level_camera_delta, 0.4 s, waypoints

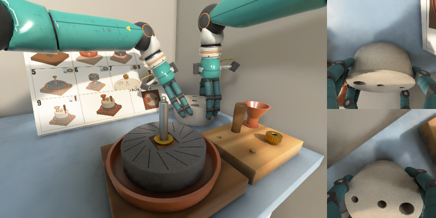R 143 158 437, 7 99 8, 0 8 -100, 104, tips 0 -62 147, 12 51 148, -12 67 147. L 63 159 437, 53 85 0, 0 0 100, 109, tips 0 64 146, 12 -56 147, -12 -67 147. Base. Head 8 22. Camera 1004, 0 37 93, 100 0 0

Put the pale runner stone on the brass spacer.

R488497499501499500485t500528502i500477499m500474504 L507497500500500500485t500466501i500527500m500528503 B500500500
